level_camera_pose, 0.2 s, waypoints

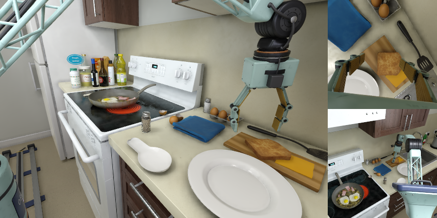R 346 248 518, 13 99 11, 99 -12 -9, 131. Base. Camera 1259, 2 35 94, 100 -4 0
R586562379513599511599488491131 B500500500

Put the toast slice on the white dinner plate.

B499470500
